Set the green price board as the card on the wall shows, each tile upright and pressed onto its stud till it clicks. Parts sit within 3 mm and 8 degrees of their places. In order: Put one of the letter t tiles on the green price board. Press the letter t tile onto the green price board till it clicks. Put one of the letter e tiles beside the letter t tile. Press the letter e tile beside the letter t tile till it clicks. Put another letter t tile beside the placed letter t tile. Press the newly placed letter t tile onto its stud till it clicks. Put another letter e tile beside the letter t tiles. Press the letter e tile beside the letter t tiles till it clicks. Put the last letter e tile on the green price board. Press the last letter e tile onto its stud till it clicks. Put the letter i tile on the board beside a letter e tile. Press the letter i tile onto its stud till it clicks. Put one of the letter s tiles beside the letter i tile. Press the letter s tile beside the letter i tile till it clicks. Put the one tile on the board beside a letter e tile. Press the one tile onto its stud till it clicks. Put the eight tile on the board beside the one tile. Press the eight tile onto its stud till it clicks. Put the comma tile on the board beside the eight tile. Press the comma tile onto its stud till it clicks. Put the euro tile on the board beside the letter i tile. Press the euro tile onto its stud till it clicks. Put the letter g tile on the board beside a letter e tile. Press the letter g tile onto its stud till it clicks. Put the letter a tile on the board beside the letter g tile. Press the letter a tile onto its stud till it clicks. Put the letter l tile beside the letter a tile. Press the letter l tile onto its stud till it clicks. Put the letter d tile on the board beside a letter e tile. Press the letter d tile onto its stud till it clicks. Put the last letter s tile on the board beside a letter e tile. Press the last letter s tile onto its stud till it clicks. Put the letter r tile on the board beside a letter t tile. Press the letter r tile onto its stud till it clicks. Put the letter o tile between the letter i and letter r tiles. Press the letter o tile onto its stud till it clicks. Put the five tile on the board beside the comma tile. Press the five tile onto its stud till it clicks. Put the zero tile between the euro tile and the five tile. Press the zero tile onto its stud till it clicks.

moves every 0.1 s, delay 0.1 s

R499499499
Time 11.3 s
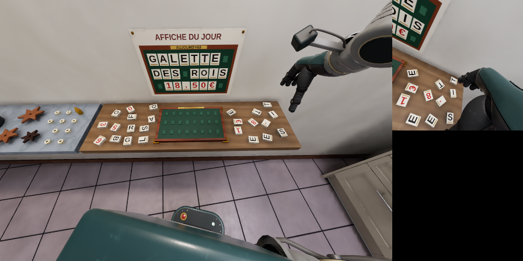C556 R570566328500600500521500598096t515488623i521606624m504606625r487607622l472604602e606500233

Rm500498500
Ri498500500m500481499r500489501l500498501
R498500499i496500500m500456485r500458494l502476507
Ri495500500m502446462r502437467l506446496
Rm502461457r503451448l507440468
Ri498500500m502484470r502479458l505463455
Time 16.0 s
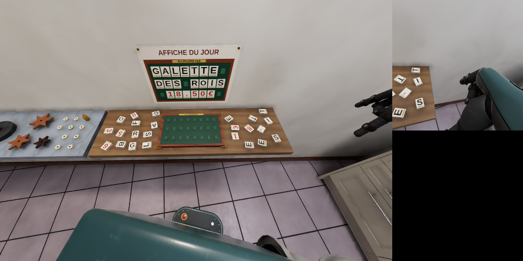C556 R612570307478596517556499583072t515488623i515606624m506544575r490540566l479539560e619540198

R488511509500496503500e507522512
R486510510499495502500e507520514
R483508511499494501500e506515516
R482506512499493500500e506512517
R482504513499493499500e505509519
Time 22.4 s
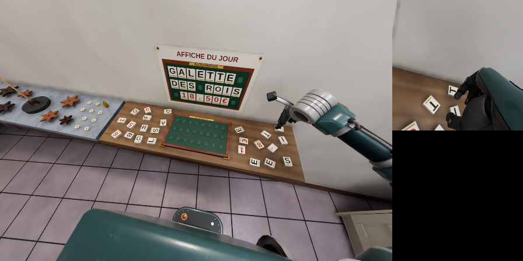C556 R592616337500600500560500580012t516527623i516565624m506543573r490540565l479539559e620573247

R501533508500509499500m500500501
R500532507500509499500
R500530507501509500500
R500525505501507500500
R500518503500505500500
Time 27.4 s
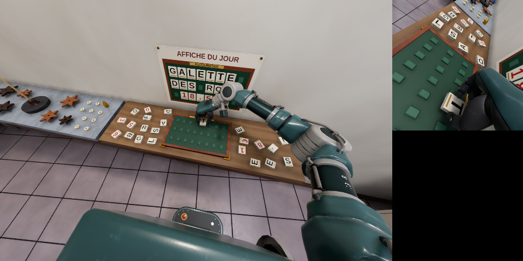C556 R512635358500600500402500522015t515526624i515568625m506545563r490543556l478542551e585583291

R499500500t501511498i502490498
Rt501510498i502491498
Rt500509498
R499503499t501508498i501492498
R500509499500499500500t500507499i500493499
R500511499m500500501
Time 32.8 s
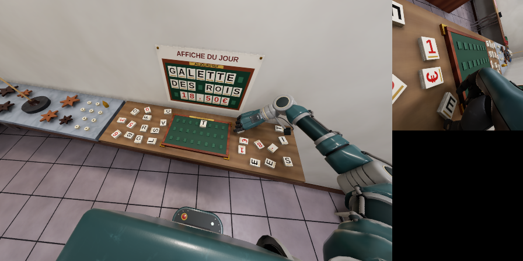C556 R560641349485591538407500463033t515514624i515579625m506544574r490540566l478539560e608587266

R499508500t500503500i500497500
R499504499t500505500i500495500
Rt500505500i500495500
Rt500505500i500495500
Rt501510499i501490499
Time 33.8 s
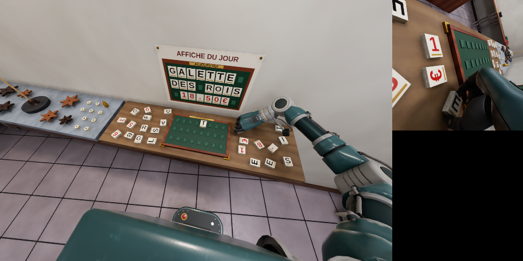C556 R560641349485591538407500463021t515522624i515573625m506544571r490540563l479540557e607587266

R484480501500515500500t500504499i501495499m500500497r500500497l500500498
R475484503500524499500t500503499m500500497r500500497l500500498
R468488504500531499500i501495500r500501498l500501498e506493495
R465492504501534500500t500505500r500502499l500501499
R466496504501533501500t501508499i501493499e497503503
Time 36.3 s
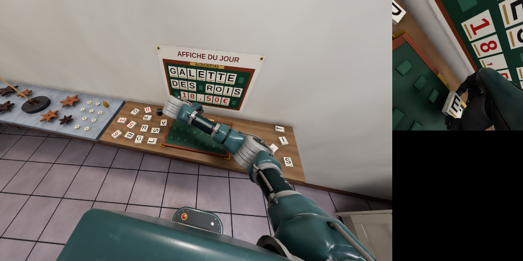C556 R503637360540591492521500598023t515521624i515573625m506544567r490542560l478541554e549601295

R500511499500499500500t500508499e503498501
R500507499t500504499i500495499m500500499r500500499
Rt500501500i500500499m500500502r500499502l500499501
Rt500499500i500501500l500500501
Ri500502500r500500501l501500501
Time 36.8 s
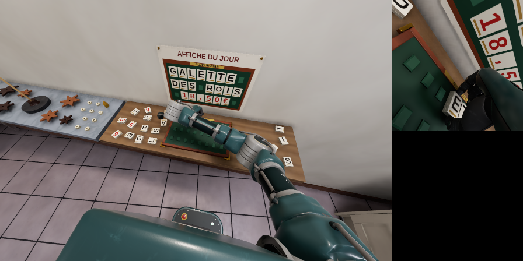C556 R503640360540591492521500598025t515519624i515575625m506544566r490541559l478541553e550601295

Rt500498500i500502501l501500501
Ri500502500
R499497499t501496500i500504500
R499489499t501495500
R500484501501500502500m500500502r500500502l500499501
R502488503504499507500t500499500m500500505r500499504l501498503
R504493507508498514500m500500506r500499504l500499504
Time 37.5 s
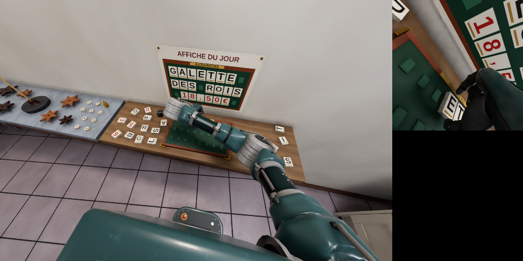C556 R504636361538592493520499598033t515514624i515579625m506544568r490542560l478540555e552600295

R507496512512498520500r500498503l500499504
R507497513513499522500m500500503r500500502l500500502
R505499510511499518500r500500502l501500501
R503503506507499512500l501500501e516507489
R500509502503500505500e508504494
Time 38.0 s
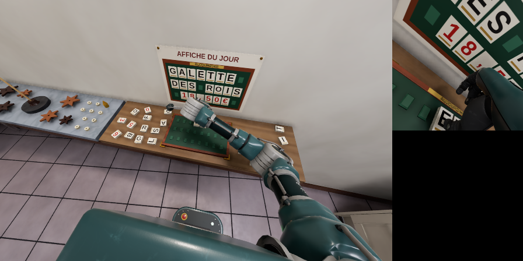C556 R505635367506599513520486597032t515514624i515579625m506544574r490540565l479539559e564606288

R499514499r500500501
R499519498
R500522498
hold
Rt503497502
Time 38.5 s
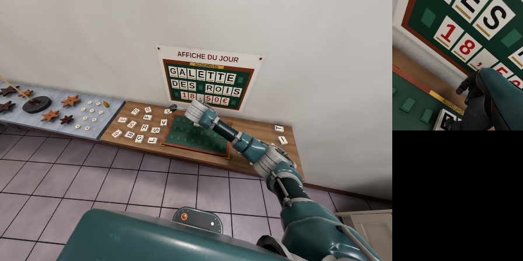C555 R505637369502599514520486597029t513517623i515579625m506544574r490540566l479539560e565607289

Rt504495502
hold
R502513500t505494502
R502498501t506493502
R506488501501498498500
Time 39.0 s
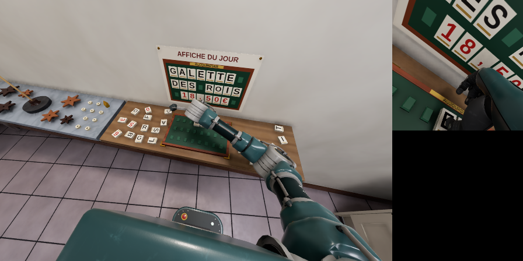C556 R505636368502599513520487597030t514517624i515579625m506544574r490540566l479539560e565607289

R515487498501493497500
R532491493500488496500t498501500e538490490
R548496490499482495500t497503499e553486482
R558497490498477493500e560481474
R562498489498475493500e559478469
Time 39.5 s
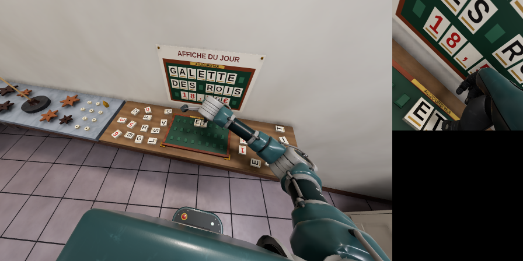C556 R522632365507599513498488599033t516513625i515579625m506544574r490540566l479539560e586600280

R561500488499475493500e554475466
R560500487499475493500
R560499486500475493500
R561500485501476493500
R561501485501476493500
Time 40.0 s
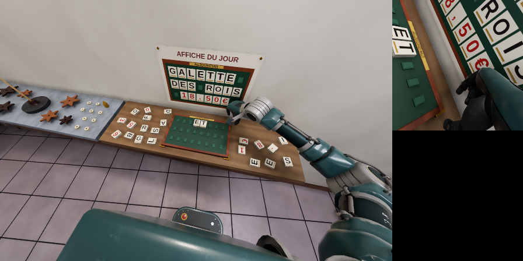C556 R556632358513598516452492587033t515514624i515579625m506544574r490540566l479539560e611586260

R561501486502475493500
R561500488503475493500
R560500489503476493500
R559502491504476494500
R560507492504476495500
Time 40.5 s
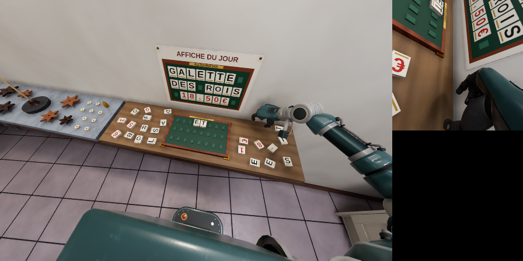C556 R590632352516595528418497557033t515514624i515579625m506544574r490540566l479539560e619578247

R556511494505478495500
R542516497504482496500
R527517499503488498500
R511510500
hold
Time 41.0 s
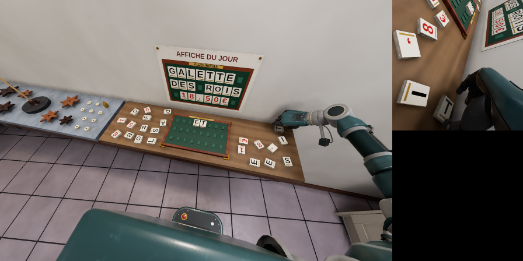C556 R613639350511591539404499529033t515514624i515579625m506544574r490540566l479539560e617582249

hold
R499499499500500499500
R499501499
R499506500
R499509500
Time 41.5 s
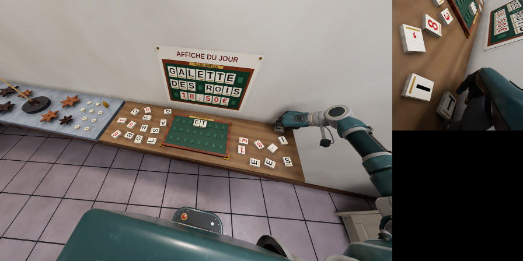C556 R613640351512591539404500529033t515514624i515579625m506544574r490540566l479539560e617582249

R498509500
R498506499t500504500i500496500
R499503499i500495500
Rt500504500i500495500
Rt500504500i500496500
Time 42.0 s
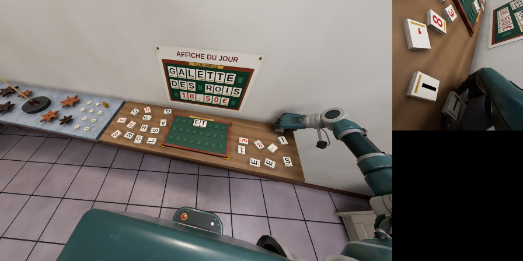C556 R614643351512591539404500529030t515516624i515577625m506544574r490540566l479539560e616583250

Rt500504500
Rt501515498i502484497m500500499r500500499l500500499
Rt503533490i505466489m500500497r500500497l500500497
Ri505469489l501500497
R499498498t503522495i503478494m500500497r500500497
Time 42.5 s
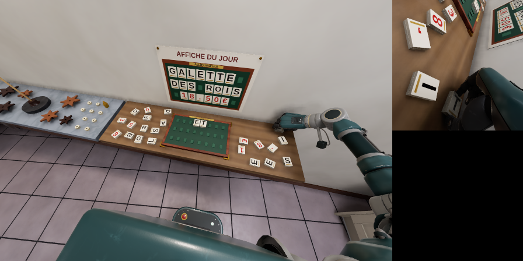C556 R614643351512591539404500529021t514522624i516572625m506544572r490540564l479539557e616583250

R499490498t502516497i502482496m500500497r500500497l501501497
R494481499500502499500t501511498i500487498m500500497
R482475499500507499500t501504499i500495499m500500497r500500497l500500498e508486491
R469477499500513499500t501502500i500498500m500500497l500500498
R458484501500518500500r500501499l500501499
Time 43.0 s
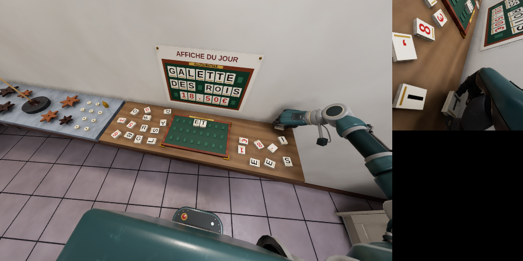C556 R607634351517591537408501539024t515519624i515573625m506544567r490540560l479540554e619578246

R451491503500521500500m500501500l500501500
R449495503500522500500t500505499i500495499m500500501l500500501
R450497502501522501500t500504499m500500502r500500501
R450499502501522501500i500496499r500500502l500499502
R446500503500524500500m500500502e484524523
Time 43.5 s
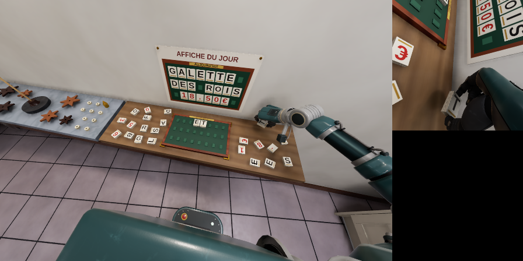C556 R581632352529591528430501571024t515519624i515573625m506544568r490541560l478540555e618579249

R442499504500526500500t500508499i501493499m500500501e476531532
R440499504501528500500t500511499i501490499m500500499r499501498l500501499e467533540
R438498504501530499500t500513498i502487498m500500497l501501498e458532547
R437499504501530499500t500512498r500500497l501501498e447530551
R436499505501530500500t500508498i501491498m500500497r500501497l500501498e438525550
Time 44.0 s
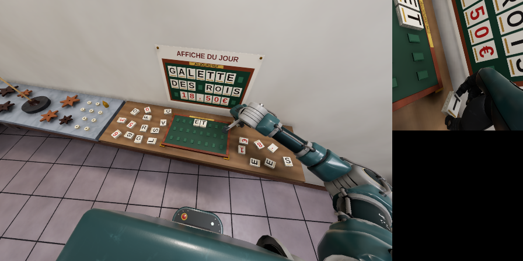C556 R549632354539591510475500597023t515520624i515572626m506544566r490542559l479541554e598596271

R437502504500529500500t500506499i500493499m500501498l500501498e431520546
R439504503500528499500t500505499i500495499m500500499r500501499l500500499e428515540
R451507502500523499500t501504500i501496500m500500502r500500501l501499501e439510528
R465509501500516499500i501497500m500499503r500499503l501499502
R482507500500508499500t500503500m500500504r500499503l501499503
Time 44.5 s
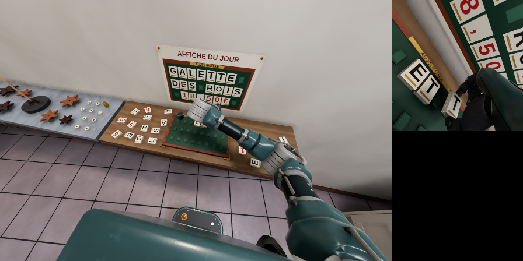C556 R522635356540591492520500598024t515519625i515573626m506544566r490542559l479541553e566603289

Rm500500503r500499503
Ri500497499m500500503r500499503l500499502
Rt500502499l500500502
Rm500500502r500500502l500500502
R500500500t500504500
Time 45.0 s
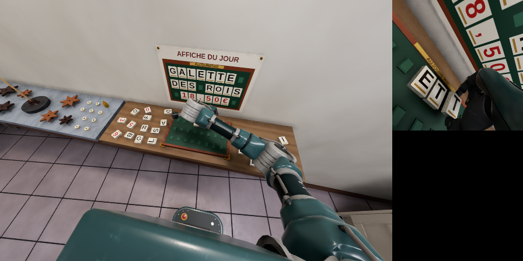C556 R521636356540591491522500598025t515519624i515573625m506544571r490541563l479540557e564604290

R502502501t500507499i500495499
R502505501t501508499i501493499m500500498r500500498l500500498
R501508500m500500497r500500497
R499508499t501506499i501494499m500500497l500501498
R499507499t500504499i500495499
